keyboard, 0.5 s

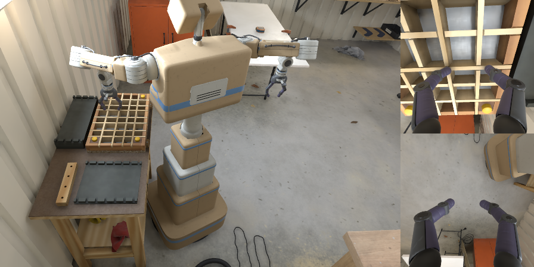R 527 947 1352, 0 100 0, -100 0 -9, 49, tips 0 -33 146, 0 33 147. L -447 1064 1271, 0 100 0, -100 0 -8, 66, tips 0 43 146, 0 -40 145. Base. Camera 1137, 6 69 72, 100 -8 0

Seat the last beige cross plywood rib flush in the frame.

R> a2 w1 L> a2 r19 z9 thumb 0 1 1 index 0 -5 1
